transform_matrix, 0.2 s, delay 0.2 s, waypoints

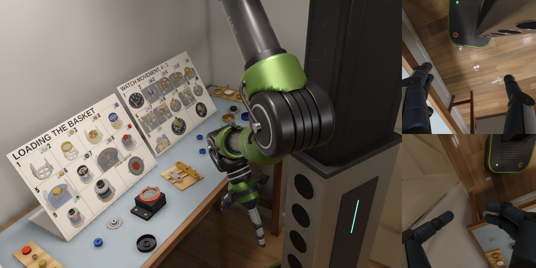R 299 -454 1015, 0 0 -100, -10 100 0, 50, tips 0 -34 131, 12 33 132, -12 33 132. L -17 221 934, 2 -1 -100, -100 -4 -2, 126, tips 0 75 145, 12 -74 147, -12 -74 147. Base. Camera -579 614 1649, 75 -39 -53, -49 -87 -7
right matrix: -0.995 -0.097 -0.002 0.299 -0.097 0.995 0.004 -0.454 0.001 0.004 -1.000 1.015; gripper: 0.050; thumb: 0.000 -0.034 0.131; index: 0.012 0.033 0.132; middle: -0.012 0.033 0.132
left matrix: 0.038 -0.999 0.024 -0.017 -0.999 -0.038 -0.010 0.221 0.011 -0.023 -1.000 0.934; gripper: 0.126; thumb: 0.000 0.075 0.145; index: 0.012 -0.074 0.147; middle: -0.012 -0.074 0.147
base: 0.000 0.000 0.000

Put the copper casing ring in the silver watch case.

right matrix: -0.995 -0.095 -0.003 0.299 -0.095 0.995 0.003 -0.454 0.002 0.003 -1.000 1.015; thumb: 0.000 -0.034 0.130
left matrix: 0.043 -0.999 0.026 -0.017 -0.999 -0.044 -0.014 0.222 0.015 -0.025 -1.000 0.934
base: 0.048 -0.002 0.233
